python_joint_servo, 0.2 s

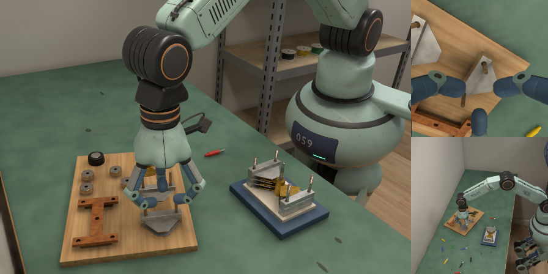R joints -4 40 71 2 59 -57, 593 49 68, 1 4 -100, 51 86 4, 33, tips 0 -24 133, 21 12 132, -21 12 133. Torso joints 223. Base. Camera 890 457 497, -59 -62 -52, -74 67 3
arm.servo_j([-0.066, 0.691, 1.235, 0.030, 1.033, -0.990])
arm.gripper.move(0.033)
arm.move_thumb(0.000, -0.024, 0.133)
arm.move_index(0.021, 0.012, 0.132)
arm.move_middle(-0.021, 0.012, 0.133)
torso.move(0.223)
base.move(0.000, 0.000, 0.000)

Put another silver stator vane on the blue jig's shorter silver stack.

arm.servo_j([-0.063, 0.711, 1.215, 0.031, 1.017, -0.982])
arm.move_thumb(0.000, -0.025, 0.133)
arm.move_index(0.021, 0.012, 0.133)
arm.move_middle(-0.021, 0.013, 0.133)
